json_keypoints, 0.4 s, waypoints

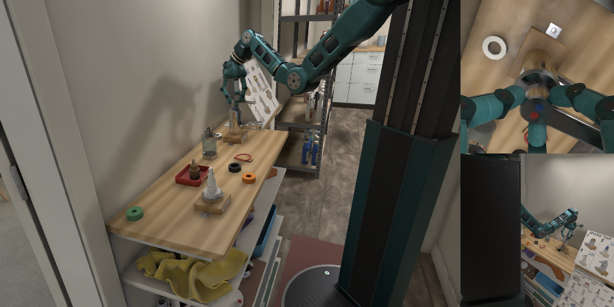R 233 -512 1071, 1 0 -100, -67 74 -1, 29, tips 0 -22 153, 19 11 153, -21 12 153. Base. Camera 756 523 1381, -39 -82 -43, -90 44 -3
{"arm": {"points": [232.0, -511.8, 1191.3, 249.1, -530.1, 1071.4, 216.6, -494.0, 1071.1], "thumb": [0.0, -22.0, 153.0], "index": [18.6, 10.7, 152.7], "middle": [-21.0, 12.1, 153.3]}, "base": [0.0, 0.0, 0.000]}

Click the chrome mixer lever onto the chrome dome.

{"arm": {"points": [233.0, -512.3, 1196.9, 254.0, -534.3, 1077.0, 212.8, -489.9, 1076.9], "thumb": [0.0, -31.6, 152.5], "index": [26.7, 15.4, 152.2], "middle": [-28.7, 16.5, 152.6]}, "base": [0.1, 0.0, 0.000]}
